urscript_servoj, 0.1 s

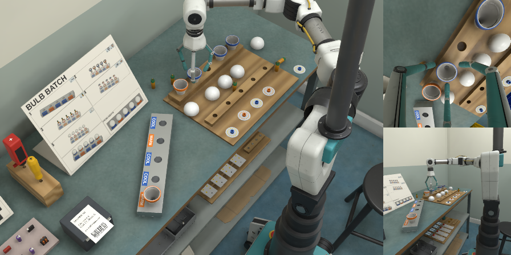R joints 99 46 -94 82 -87 89 37, 608 -226 79, 0 0 -100, -100 2 0, 71, tips 0 -42 200, 36 21 200, -36 21 200. Torso joints 293. Base. Camera -160 900 1488, 35 -50 -79, -82 -57 0
servoj([1.7227, 0.8008, -1.6441, 1.4230, -1.5235, 1.5565, 0.6393])
rq_move(152)
set_thumb([0.000, -0.042, 0.200])
set_index([0.036, 0.021, 0.200])
set_middle([-0.036, 0.021, 0.200])
set_torso([0.293])
set_base([0.000, 0.000, 0.0000])

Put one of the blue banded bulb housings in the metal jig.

rq_move(166)
set_thumb([0.000, -0.037, 0.200])
set_index([0.032, 0.018, 0.200])
set_middle([-0.031, 0.018, 0.200])
set_base([0.000, 0.000, 0.0001])
